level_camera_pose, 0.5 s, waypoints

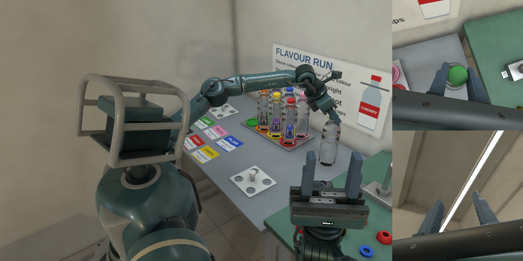R 167 284 327, 0 -100 1, 98 0 -19, 50. L 426 555 871, 56 83 0, -1 1 -100, 30. Base. Camera 788, -7 53 85, 99 13 0
R542571332500400501598500481050 L606639468556583500499501400030 B500500500

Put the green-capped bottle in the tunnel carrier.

L568636494557582506509501400001
